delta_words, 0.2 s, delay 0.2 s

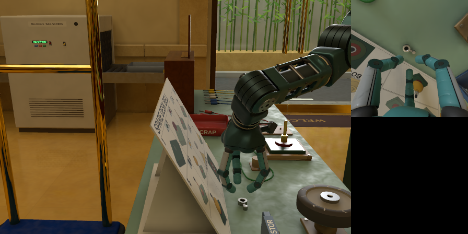R 147 379 710, 0 100 0, 7 0 -100, 31, tips 0 -24 152, 21 12 152, -21 12 152. Base. Camera 1323, 0 29 96, 100 0 0

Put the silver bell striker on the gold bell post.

R right 5 down 14 away 8 ccw 7 close 1t500501499i500500500m500500500 B500500500
